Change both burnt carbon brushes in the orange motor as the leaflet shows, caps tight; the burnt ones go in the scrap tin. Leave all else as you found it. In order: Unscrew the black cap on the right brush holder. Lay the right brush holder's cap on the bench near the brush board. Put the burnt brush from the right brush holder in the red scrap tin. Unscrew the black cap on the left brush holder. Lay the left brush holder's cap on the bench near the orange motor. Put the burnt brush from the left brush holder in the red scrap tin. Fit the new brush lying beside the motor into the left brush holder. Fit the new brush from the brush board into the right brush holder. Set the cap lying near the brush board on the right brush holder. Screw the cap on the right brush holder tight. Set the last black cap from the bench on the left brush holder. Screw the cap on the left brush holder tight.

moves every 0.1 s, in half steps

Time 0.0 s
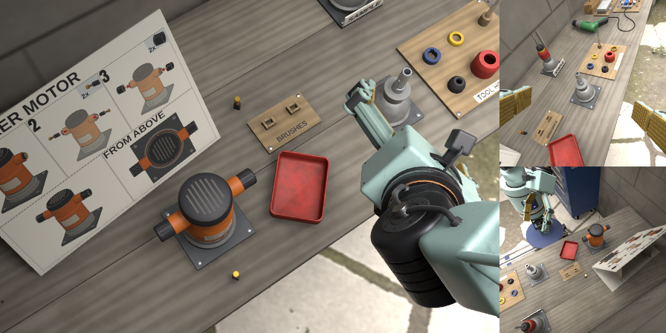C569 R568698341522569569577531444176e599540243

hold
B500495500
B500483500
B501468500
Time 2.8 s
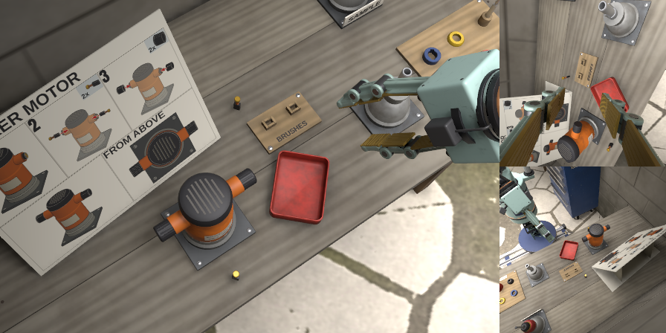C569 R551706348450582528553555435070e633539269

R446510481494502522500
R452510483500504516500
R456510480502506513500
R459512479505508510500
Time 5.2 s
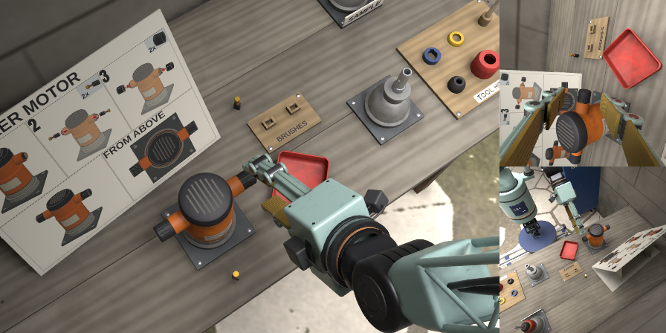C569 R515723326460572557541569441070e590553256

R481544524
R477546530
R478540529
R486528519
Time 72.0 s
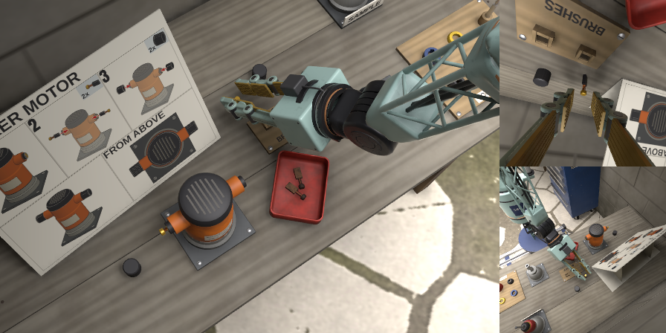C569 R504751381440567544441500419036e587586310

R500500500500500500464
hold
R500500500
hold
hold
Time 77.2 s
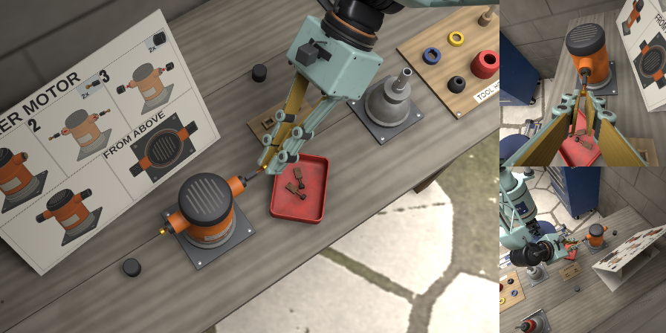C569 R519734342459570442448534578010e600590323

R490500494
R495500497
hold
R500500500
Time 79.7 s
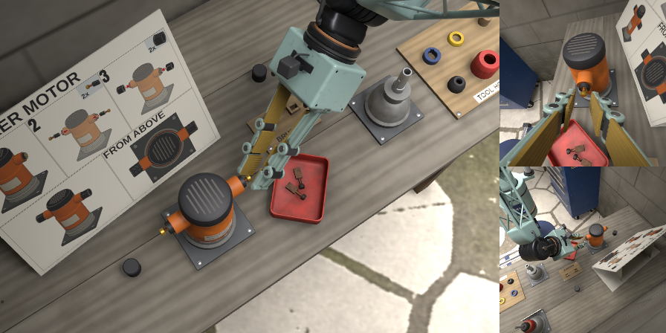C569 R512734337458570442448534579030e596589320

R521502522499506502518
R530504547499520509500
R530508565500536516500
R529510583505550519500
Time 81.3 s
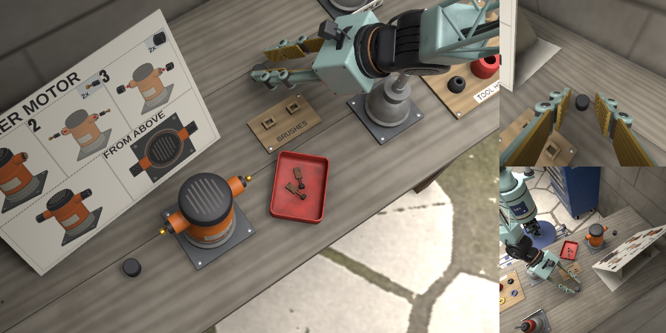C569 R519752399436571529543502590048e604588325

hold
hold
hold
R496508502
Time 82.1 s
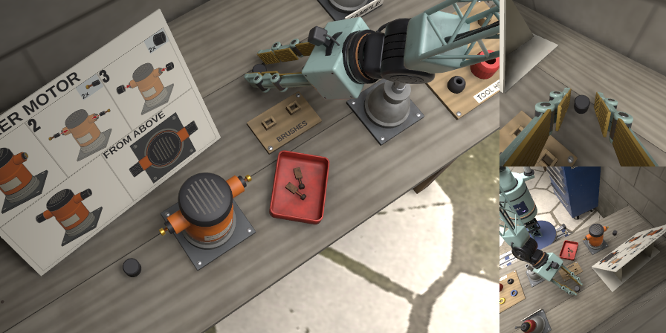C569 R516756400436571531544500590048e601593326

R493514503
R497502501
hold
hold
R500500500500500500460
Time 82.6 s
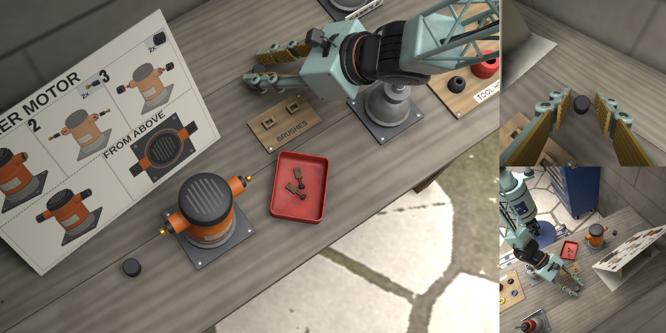C569 R515758400436571531544500590048e600594327

R500502500500500500460
R500500500500500500460
R500500500500500500460
hold
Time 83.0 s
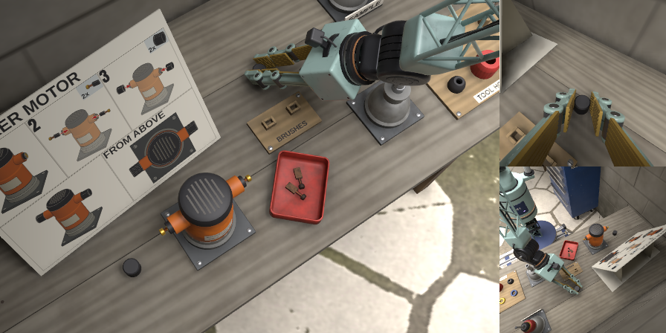C569 R515758400436571531544500590029e600594327

hold
hold
hold
R496486495498502503500
R490472489494504510500
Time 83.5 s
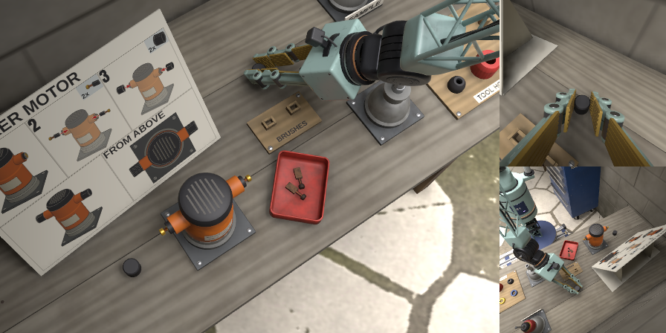C569 R515757400436570531545501589028e600594327

R480456471485506524500
R471450452474510538500
R472450431465512549500
R482458419461512553500
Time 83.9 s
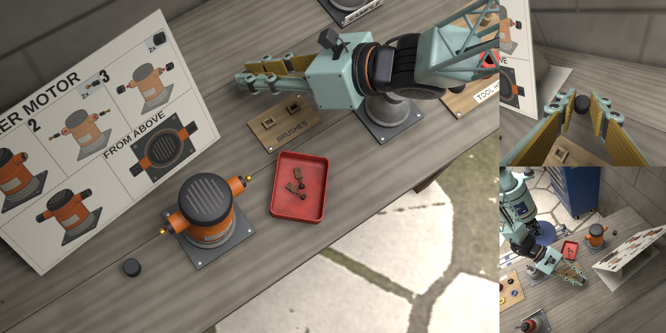C569 R510747391424559527550525583028e601591325

R493468411456510553500
R501474409452508552500
R510478410448508550500
R515480411449508549500
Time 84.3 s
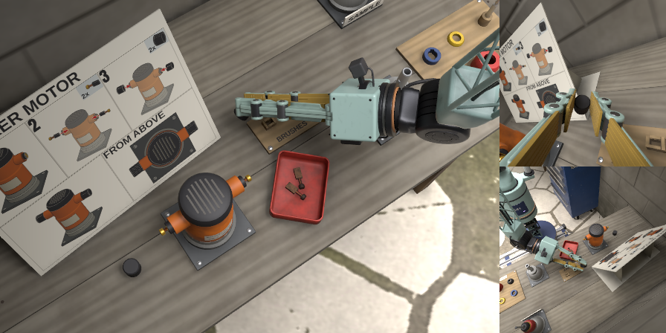C569 R511741369409536520541570558028e602595329

R517482410448506548500
R519484411446506547500
R524484411446506547500
R523486413449504546500
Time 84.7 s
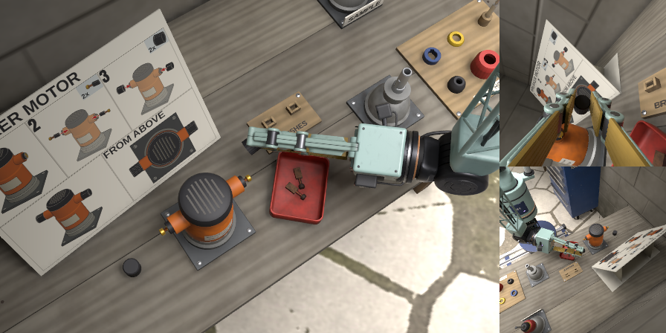C569 R515737351403515518519595523028e598604334

R514488419454502540500
R505490430463500534500
R489494449477500523500
R478500468
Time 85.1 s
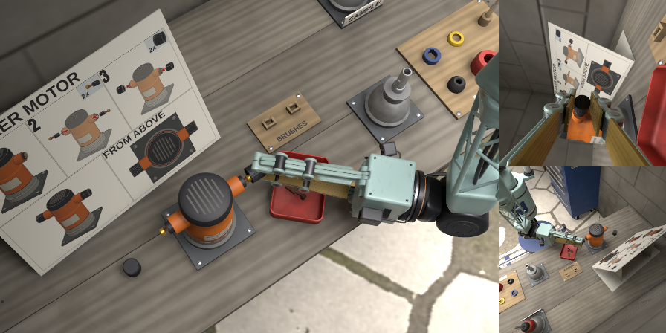C569 R515735338402501519501600500028e589616336

R479502480499498506500
R487500490
hold
R498500499
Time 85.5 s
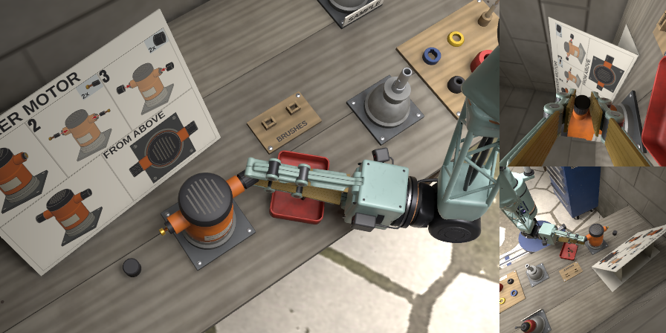C569 R513735336402500518500600500028e586619334

hold
hold
R498498499490500494500
R498498499479500485500
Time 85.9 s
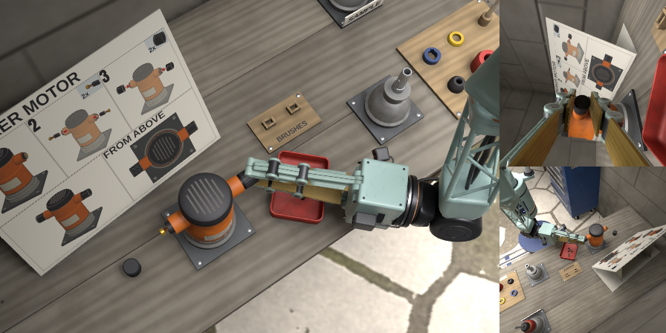C569 R513735336402504518503600496028e586617334

R497498498465500476500
R497498498458500472500
R497498498457500471500
R497498498456500473500
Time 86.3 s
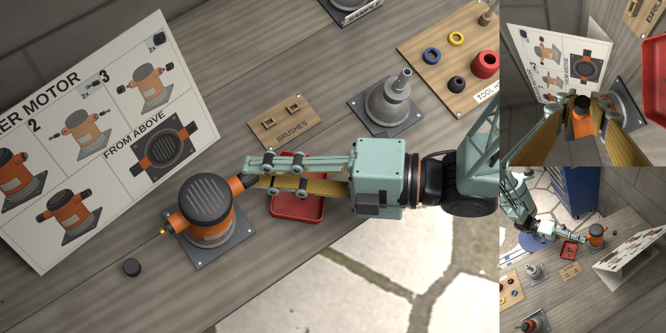C569 R513735336406531512525591466028e594594323

R497498498456500473500
R497498498457502474500
R497498498461504476500
R497498498464504478500
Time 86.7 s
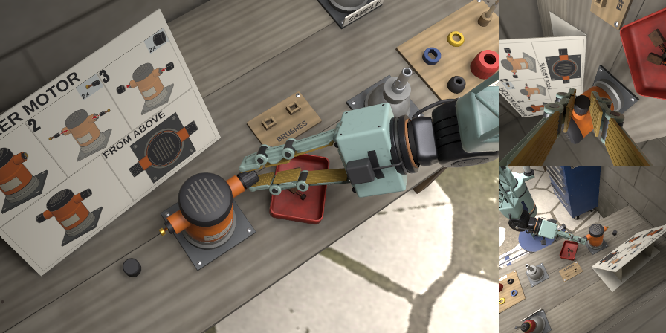C569 R512734336414551499542570443028e603577313

R497498498468504480500
R497498498469506481500
R495498497471506482500
R495498497473504483500
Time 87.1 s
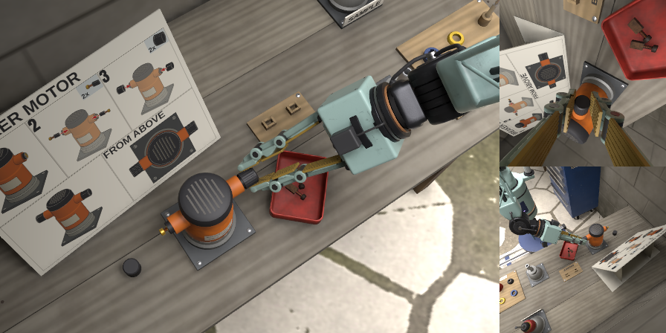C569 R512734336426565482554541426028e605573310

R497498498476504485500
R500498500480506488500
R502498501488506493500
R505498503497504498500
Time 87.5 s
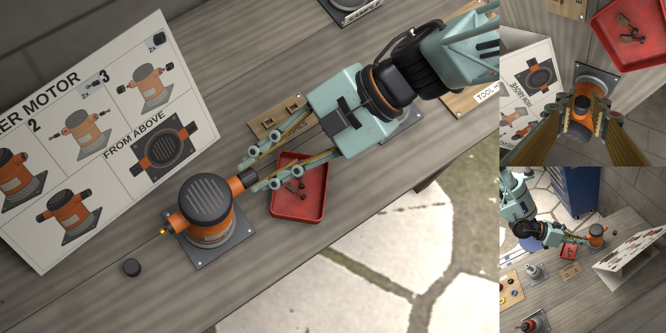C569 R512734337432568474556526422028e604574310

hold
hold
R502498501
R500498500497502501510
R500498500499502502508
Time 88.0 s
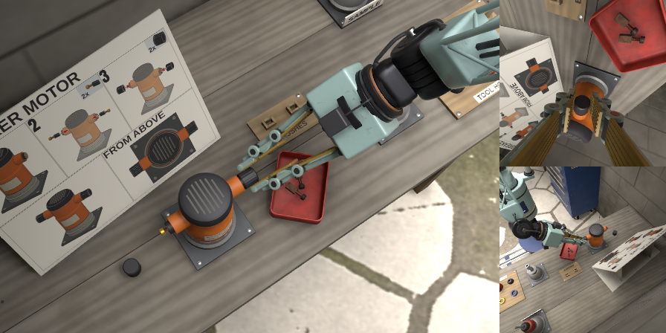C569 R512734337432568474556526421028e604574310

R500498500500502500500
hold
R500500500502502501500
R500500500509504501500
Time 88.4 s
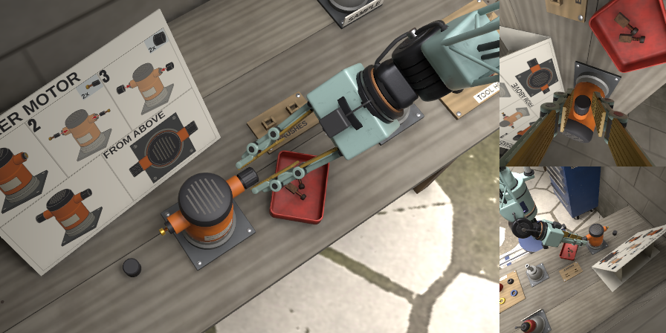C569 R512734337431568475555526421037e605574310

R499498497520504503500
R498496496529506502500
R500498496535508500500
R500498493535510500500
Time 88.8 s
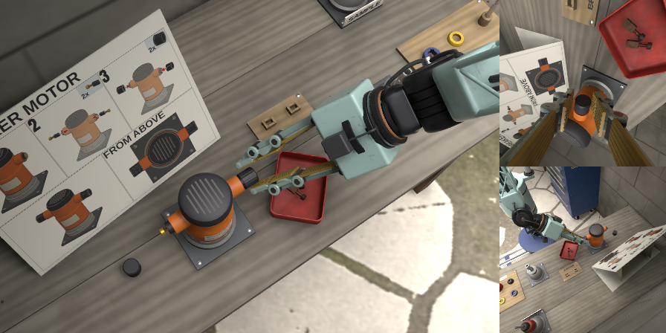C569 R512733336429570493551544426037e604568303

R500498496531510500500
R500498496528510501500
R499498497525510501500
R499500495525510501500
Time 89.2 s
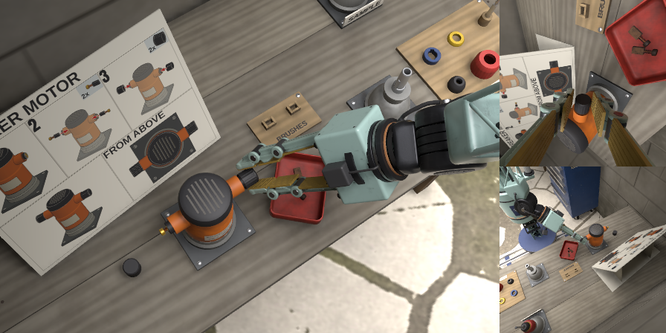C569 R512733335429569512545558433037e601565295

R499500497525510501500
R499500495525510501500
R499500495527512502500
R497500493530514504500
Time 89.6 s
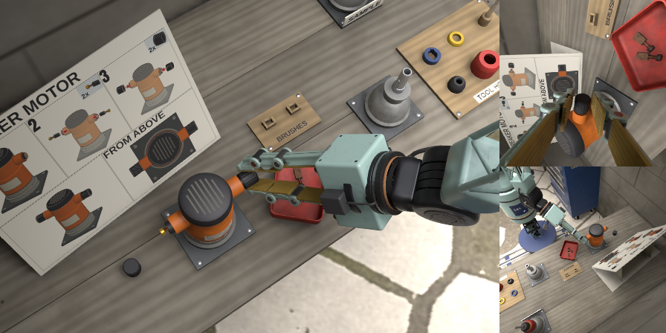C569 R512733334429564529540570441037e596564289

R499500495532516505500
R498502496534520506500
R496504495537522508500
R495504492540524511500
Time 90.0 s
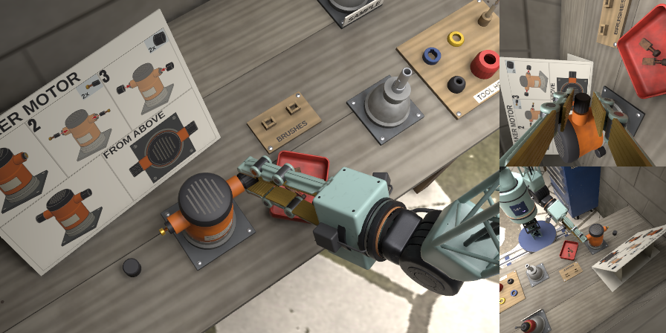C569 R512733333431552551530584455037e582571283

R496504495542526512500
R495504492543528514500
R493504493543530517500
R495504492539528517500
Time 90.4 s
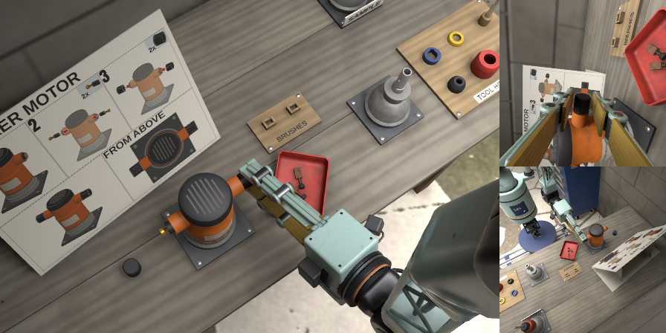C569 R511734332439530573517595475037e558589275

R495504492531522514500
R497508493520514510500
R496516495510508506500
R490516508
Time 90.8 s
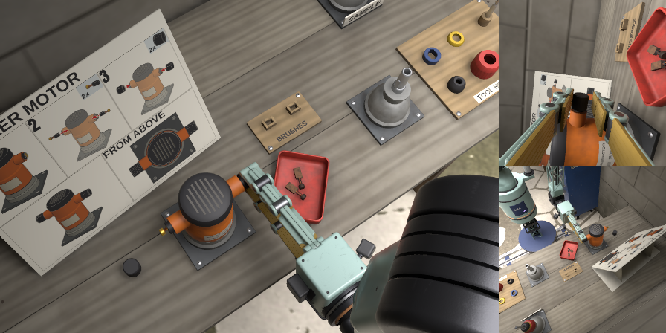C569 R511735331444518581511598485038e544603269

R481516524
R465520546
R454524563
R456524560
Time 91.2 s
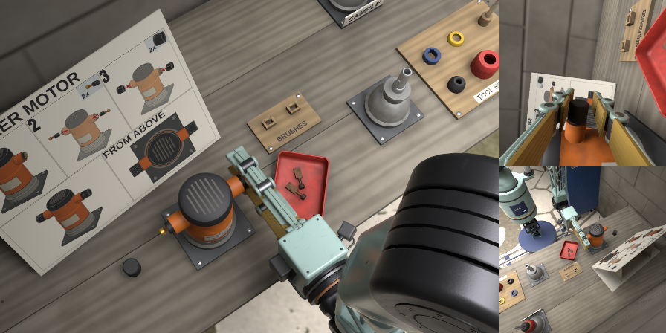C569 R504738341444516582509599486038e544606274

R471516541
R485494521498498499507
R491472511
R501468494
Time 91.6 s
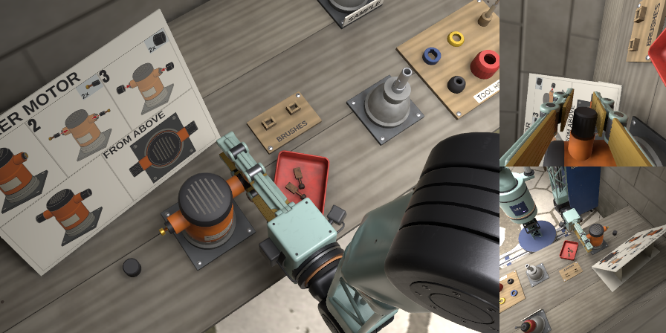C569 R501736345444518581510598486039e547604277

R515480476
R531486453
R544482435
R541484441
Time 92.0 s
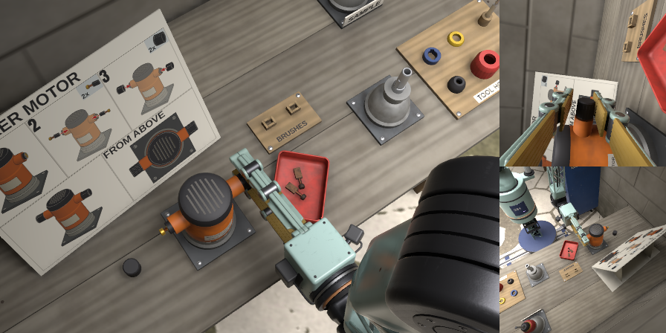C569 R508734335444518581510598486039e546602272

R527486460
R515504479
R508522491
R496528507
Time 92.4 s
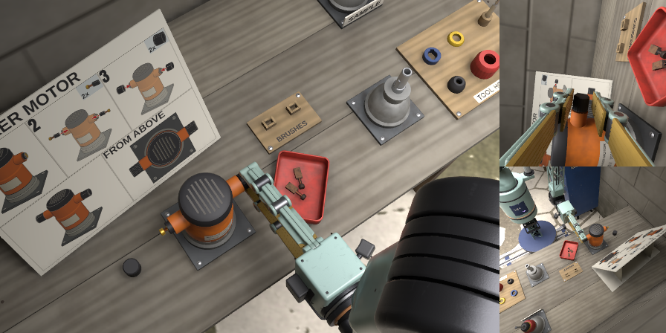C569 R511736331444518581510598486038e544603269

R484520523
R467520546
R454524563
R459524559
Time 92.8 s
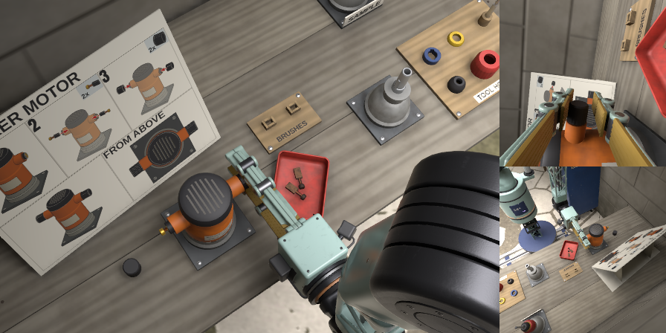C569 R504738341444517581509599486039e545606274

R472516542
R485494521
R491474511
R504468493
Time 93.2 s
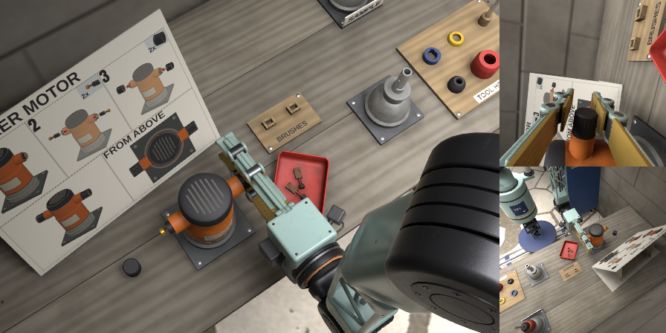C569 R501736345444518581510598486039e547604277

R516482477
R533486454
R547482435
R545482438
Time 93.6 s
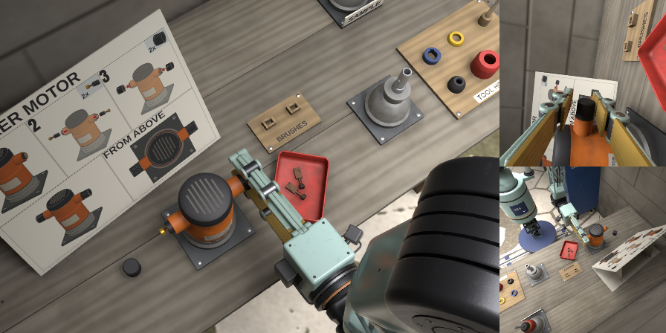C569 R507734337444517581510598486039e546602272

R534484455
R519488476500500500507
R510490487
hold
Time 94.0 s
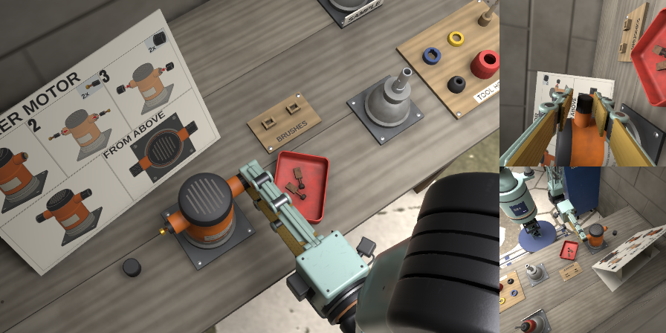C569 R511733331444518581510598485039e546600268

hold
hold
hold
R497502501
R495510504502500501490
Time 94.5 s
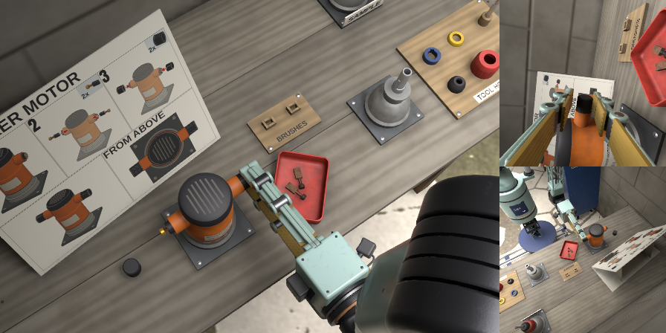C569 R511733331444518581510598485038e545601268

R494510506502500501462
hold
hold
R499500502498500499500
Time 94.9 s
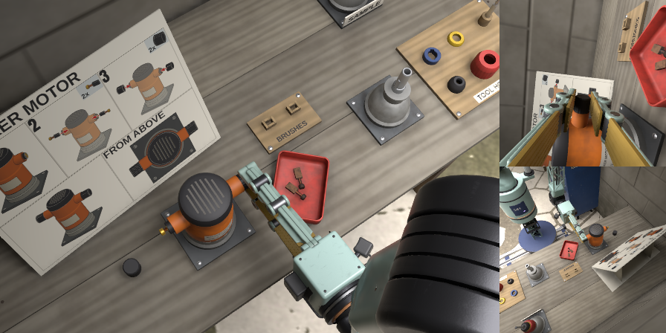C569 R510735332444518581510598486028e544603269

R499498502491500495500
R499498502481500489500
R499496502474500482500
R501496503469500479500
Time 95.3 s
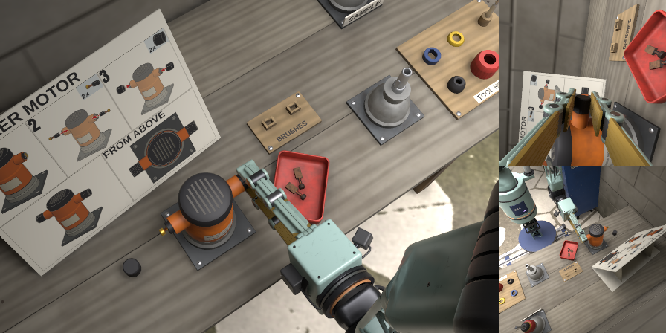C569 R510734332448535578520593471029e553589266

R502496501469498479500
R503496499469498481500
R503494499471498482500
R503494499473498483500
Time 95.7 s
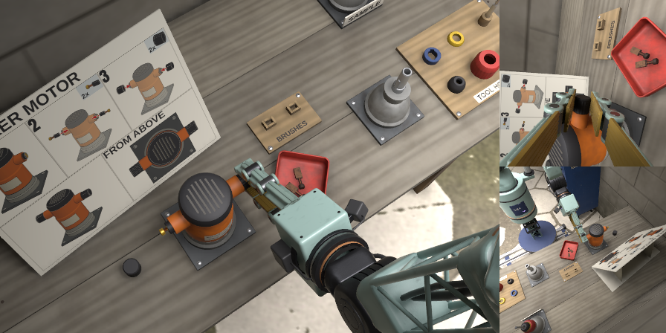C569 R510733332457562565536578449028e573569264

R502496501478498486500
R503496499482498491517
R504494498490498497500
R504494498
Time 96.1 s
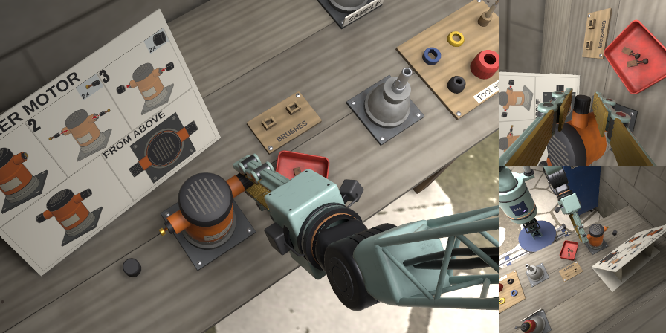C569 R510733333461573557541569440042e581562264

R500500500
hold
hold
hold
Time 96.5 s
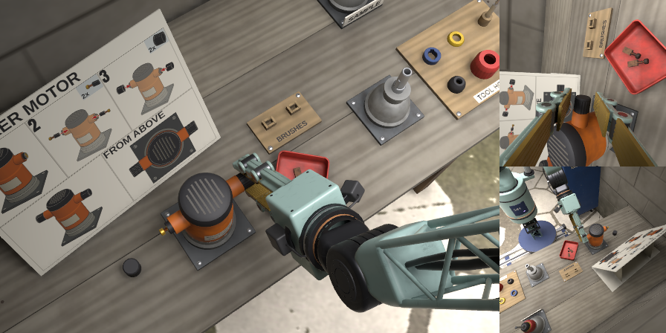C569 R510733332461572557541569441046e581562264

hold
R505490491
R511478481499502502500
R518470467493510507500
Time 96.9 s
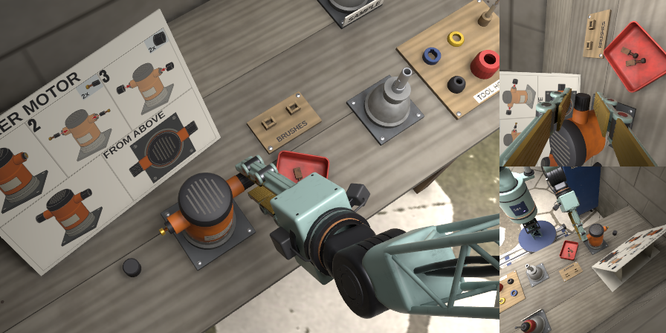C569 R512730330460572557539570440046e583560262

R518472459486520515503
R513484459480532525500
R505496461473542533500
R497506463471548536500
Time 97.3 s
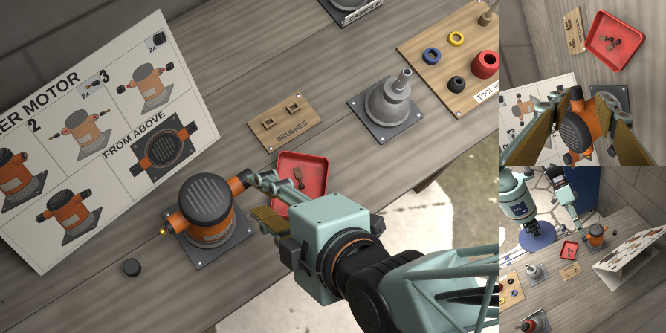C569 R514727321460573556508563423049e586556256

R495506462470548538500
R490508463471548536500
R486510466469546535500
R481510465468546537500
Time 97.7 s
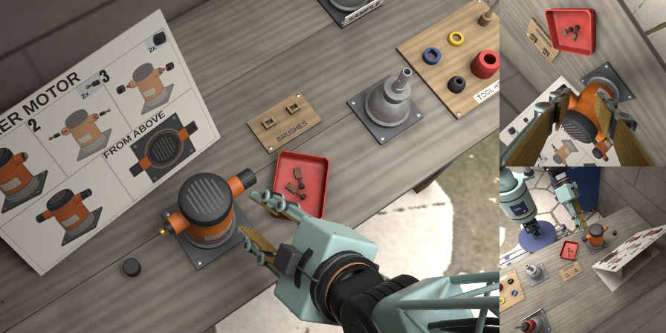C569 R511729313460573554464542417049e584556252

R482508468470548538500
R479510469470548538500
R475510471471546536500
R473512474469546535500
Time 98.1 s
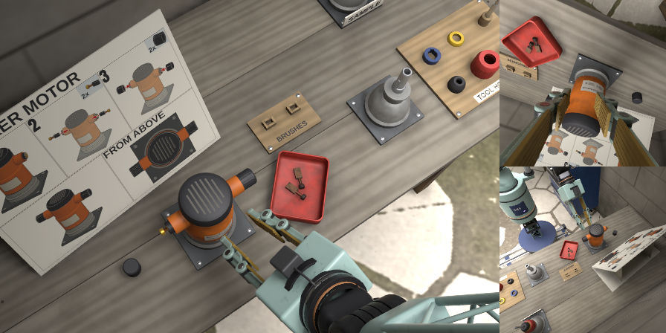C569 R507730308459573554432514428049e581557249

R473512474469546535500
R474512477470546538500
R470512480470546538500
R468512480471546536500
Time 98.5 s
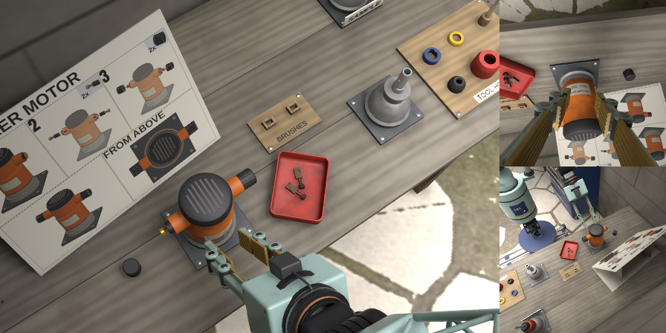C569 R501733302457574552411475462049e576560246

R469510481471546536500
R468512483470546538500
R467512485468546537500
R466512486468548537500
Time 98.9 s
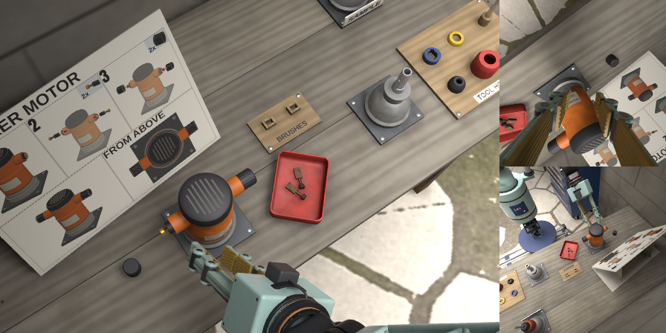C569 R494736299456574551415447503049e572563244

R468512487471548536500
R468512487471546536500
R465512488470546538500
R466510491468546537500
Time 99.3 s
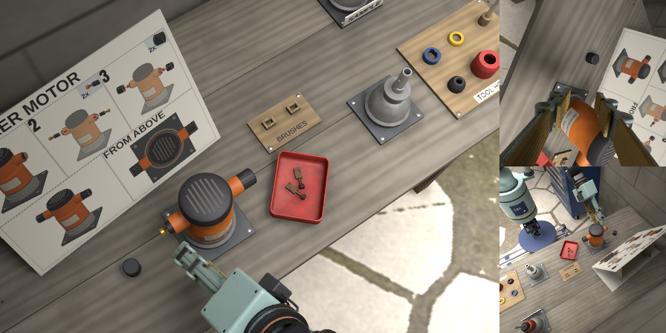C569 R487739296455573551440432543049e567567242

R467512492468546537500
R466512494468546537500
R465514493470546538500
R465512495471546536500
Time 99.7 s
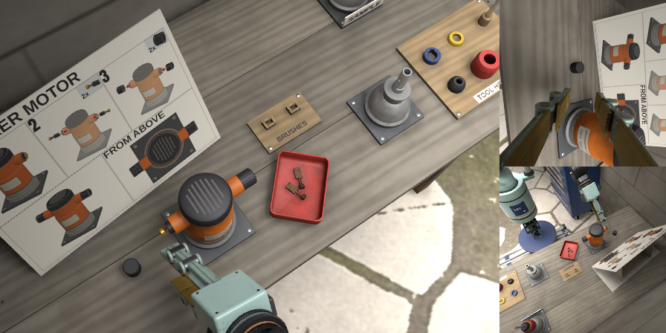C569 R479741295453572551480435573049e563570242

R465512495469546535500
R467512496468546537500
R466510498470546538500
R466512498470546538500
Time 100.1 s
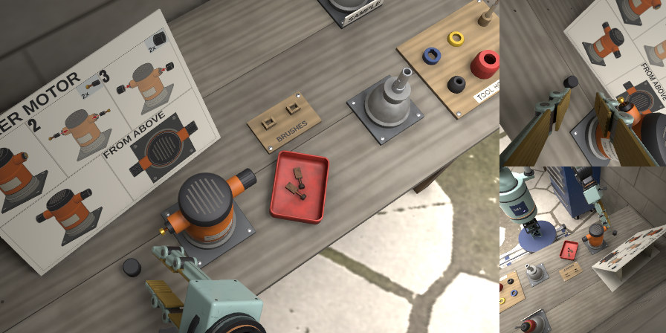C569 R472744294452571552524454586049e558575241

R466512498468546537500
R465512500468546537500
R466512503469544535500
R467516504473540533500
